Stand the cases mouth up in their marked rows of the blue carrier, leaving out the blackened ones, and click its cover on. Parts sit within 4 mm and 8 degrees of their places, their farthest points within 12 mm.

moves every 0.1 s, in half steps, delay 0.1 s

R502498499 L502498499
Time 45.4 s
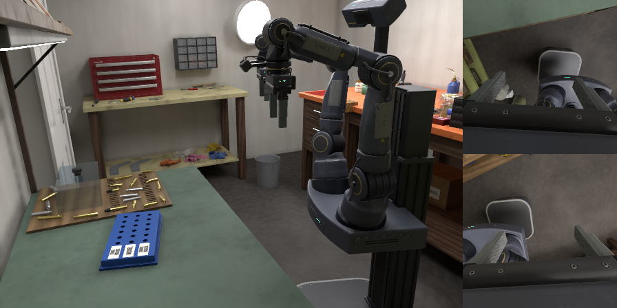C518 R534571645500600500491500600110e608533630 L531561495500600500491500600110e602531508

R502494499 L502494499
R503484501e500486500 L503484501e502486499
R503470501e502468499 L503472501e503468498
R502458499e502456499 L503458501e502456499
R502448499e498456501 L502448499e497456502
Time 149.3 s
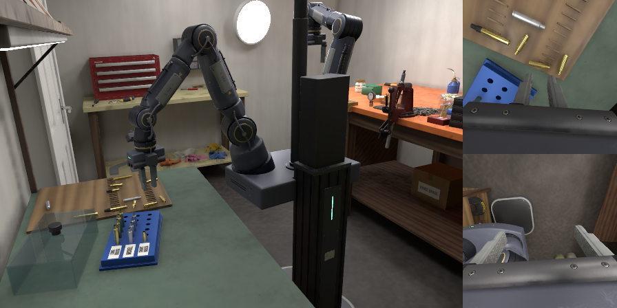C518 R595540693500600500588500548110e611502619 L428620527501600498581500559024e475506558

L443506591455580487500
L439508589455580494500
L432508593454582500500
L432508589457580507500
L427508592457582514500
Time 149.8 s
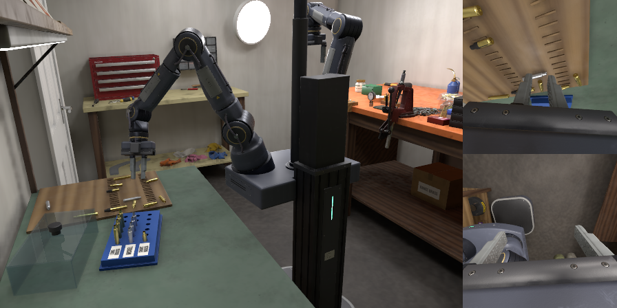C518 R595540693500600500588500548110e611502619 L412622552495590457599500487024e465510563

L423510597460584522500e445532551
L424512599463580527500e446536553
L431516592470572527500
L442520579477562527500
L458518557487546521500
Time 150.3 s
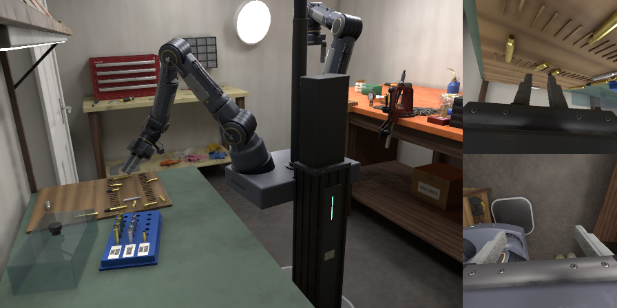C518 R595540693500600500588500548110e611502619 L393625578443566451565500424024e451519577

L476516533493526512500
L489508512497512507500
hold
hold
hold
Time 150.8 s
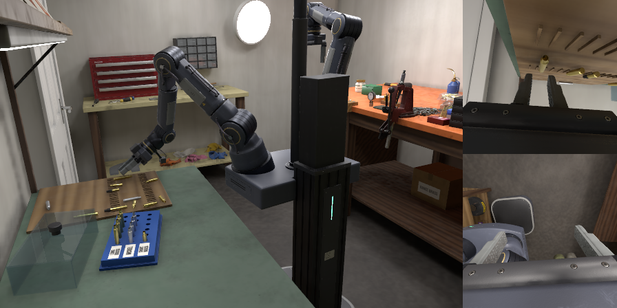C518 R595540693500600500588500548110e611502619 L386629588426556463545500411024e446524583

hold
L502498496
L503498493
hold
hold
L501498497
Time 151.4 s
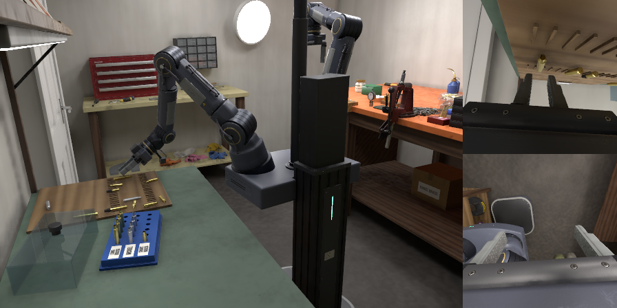C518 R595540693500600500588500548110e611502619 L387629587426556462546500411024e446524583

hold
L502502499
L502514499
L502524499498502501500
L503526498
L502518499500500500476
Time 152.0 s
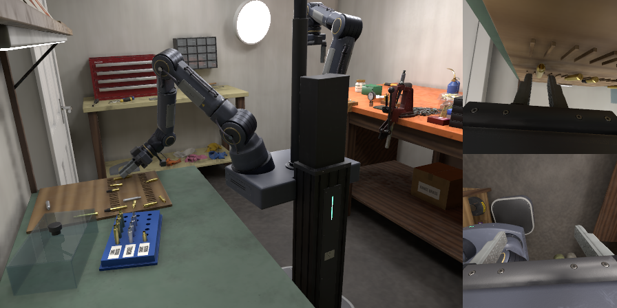C518 R595540693500600500588500548110e611502619 L386633587426556463545500411024e444526584

L502508499
hold
hold
hold
hold
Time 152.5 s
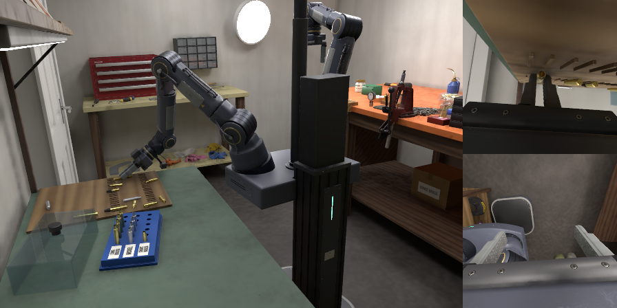C518 R595540693500600500588500548110e611502619 L387634587426556462545500411010e442528585

L503496498502498499500
L506486491502494496500
L509472477504484492500
L517462457510466486500
L526460442515448480500
L533466427522432476500
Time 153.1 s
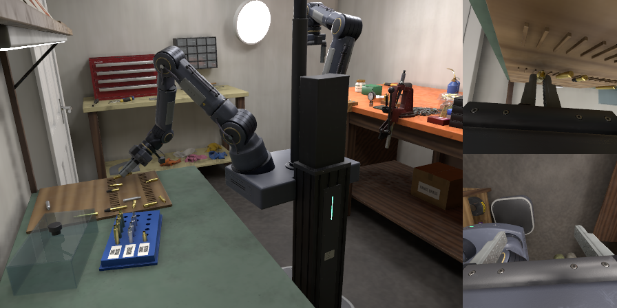C518 R595540693500600500588500548110e611502619 L388630582435561455557500418010e447523581

L539474421529424476500
L542480419534422479500
L541482422538422484500
L541484422541418489500
L538486424540420495500
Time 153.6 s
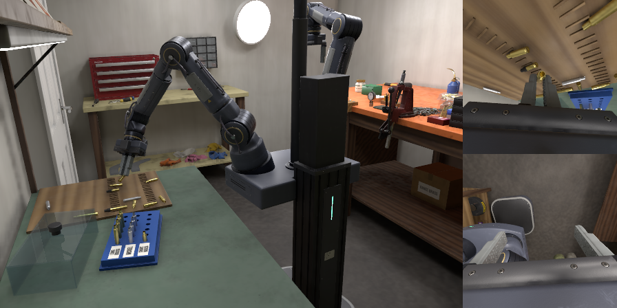C518 R595540693500600500588500548110e611502619 L398623562484584448596501472010e455516569

L536488425540418502500
L533488427539420508500
L530488427538422513500
L526488425537420519500
L523490427533420524500
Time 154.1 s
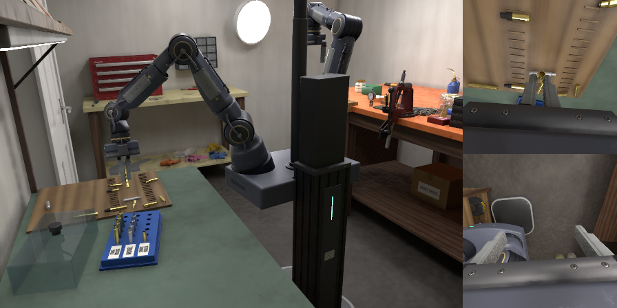C518 R595540693500600500588500548110e611502619 L406620542508598481590501544010e462513559

L520492426528422527500
L519492420524420532500
L516492420519422535500
L517494417514422539500
L516496412508420540500
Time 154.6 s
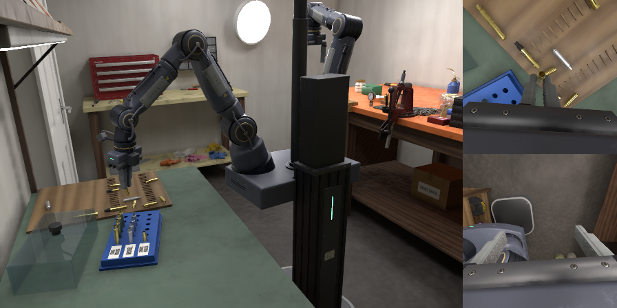C518 R595540693500600500588500548110e611502619 L411618521485599506537501593010e468510555

L515500411502422539500
L514508413497426538500
L515518422493434533500
L514524438492448524500
L509524460494466516500
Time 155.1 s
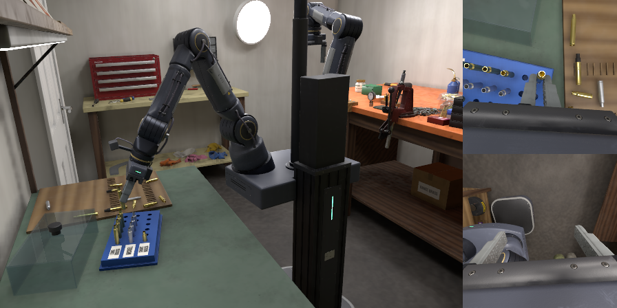C518 R595540693500600500588500548110e611502619 L415619498453587485469500595010e469510552

L506520479496482508500e496508479
Le501504487
L502502499
hold
hold
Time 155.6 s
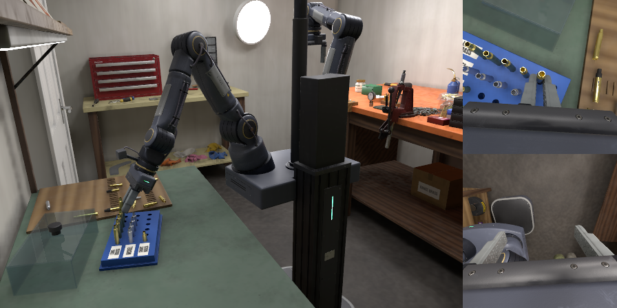C518 R595540692500600500588500548110e611502619 L417624492451583474453501588010e468512548

hold
hold
L501498504
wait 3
L502500499
L503504501
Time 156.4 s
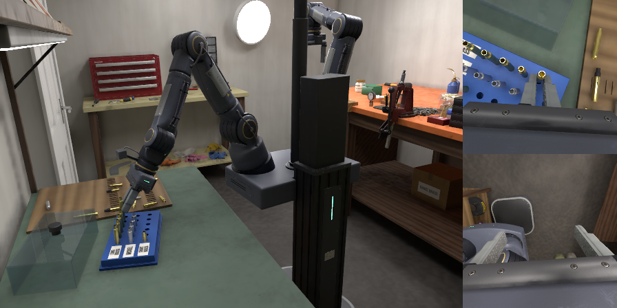C518 R595540692500600500588500548110e611502619 L417624493451583474454500589010e468512549

L504508502
L503510501
L500510500
L500510500
L500510500
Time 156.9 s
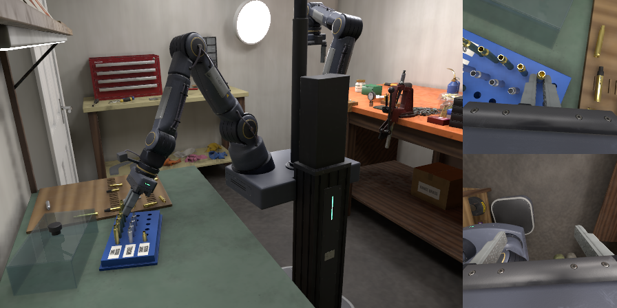C518 R595540692500600500588500548110e611502619 L417626493451583474454500589010e467513547

L502510499
L502510499
L501510502
L501508502500500500510
L501504502501500502509
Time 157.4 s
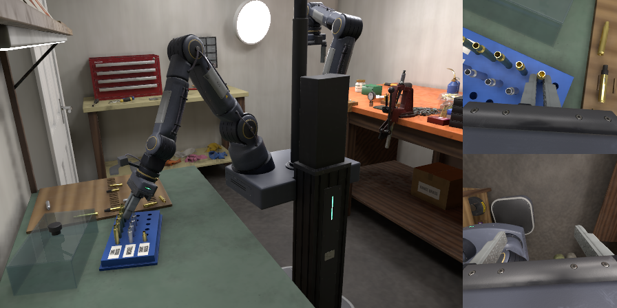C518 R595540692500600500588500548110e611502619 L417629493451583474453500589010e465515546

hold
hold
hold
hold
hold
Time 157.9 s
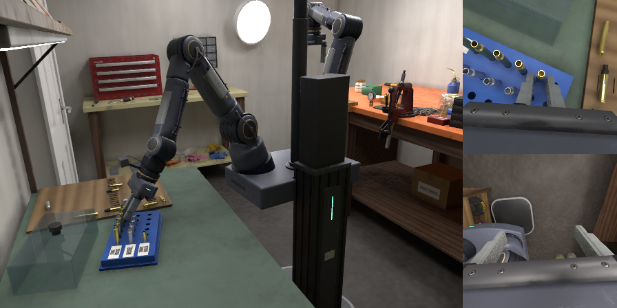C518 R595540692500600500588500548110e611502619 L417630493450583474454500589019e465515545

hold
hold
hold
hold
L506490506500504500500
L514480514500514500505
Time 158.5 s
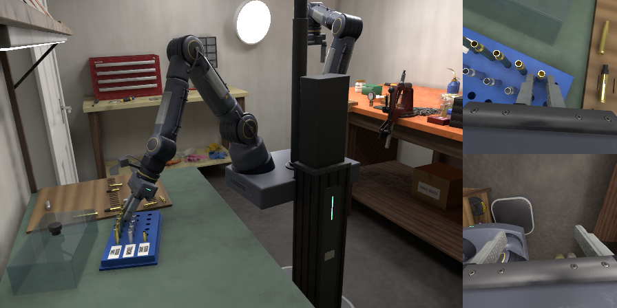C518 R595540692500600500588500548110e611502619 L417630493450583474454500589019e465515545

L524470529500530500500
L533468545498548501500
L537472562498566501500
L537482574501578502500
L537492581501584502500
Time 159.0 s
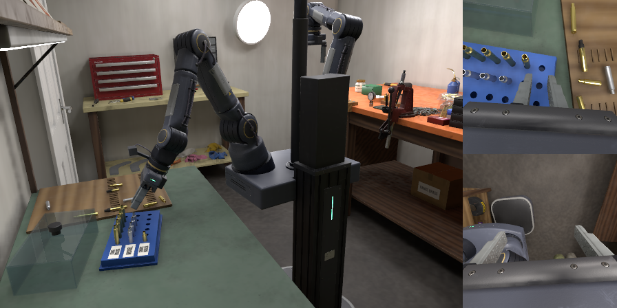C518 R595540693500600500588500548110e611502619 L423623502444582492486501599024e470511549

L538500583501586502500
L540508584501586502500
L537514581501584502500
L533522572503576501500
L527528559503564501500
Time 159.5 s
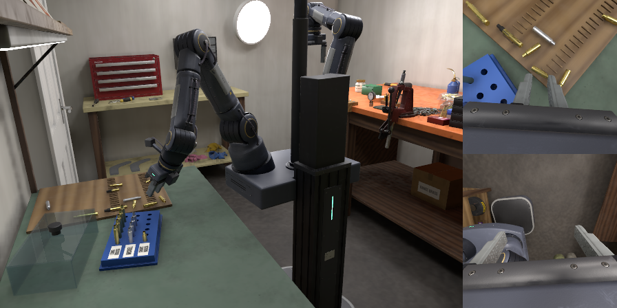C518 R595540692500600500588500548110e611502619 L433623524453581534559501581024e470511548

L519528540501544502500
L513520523500526500500
L507510510500512500500
hold
hold
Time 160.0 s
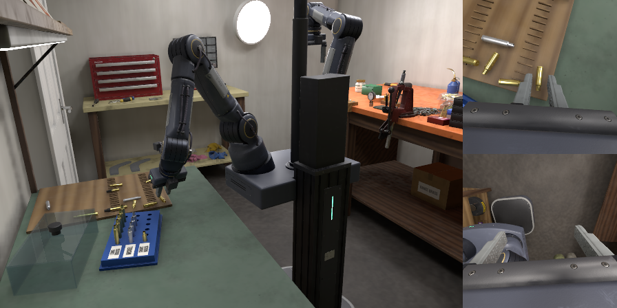C518 R595540692500600500588500548110e611502619 L438629533468581549584500554024e466515544

hold
L500512500
L500524500500502500500
L500528500e492516477
L500522500500500500476
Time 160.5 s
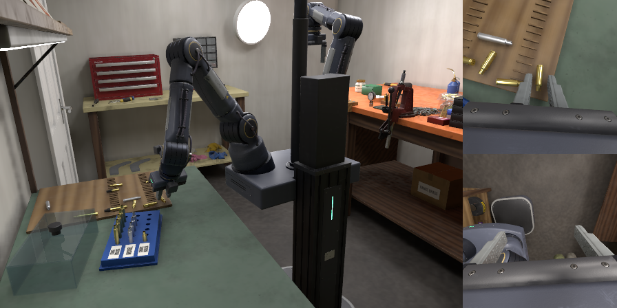C518 R595540693500600500588500548110e611502619 L438633533469581550585500553024e464517542

L502512499
hold
hold
hold
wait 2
L501490497499496498500
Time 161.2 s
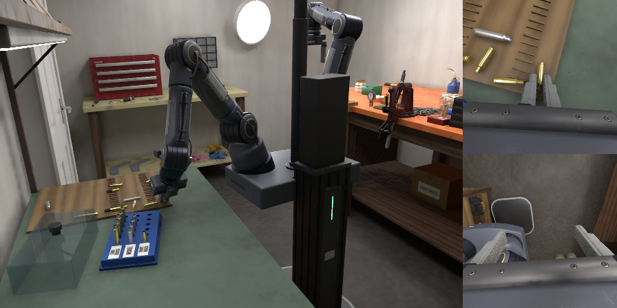C518 R595540692500600500588500548110e611502619 L438635533468581550585500553010e464518539

L500480493495486496500
L500470486490468492500
L501466476487450487500
L501468466485434481500
L501474458484424477500
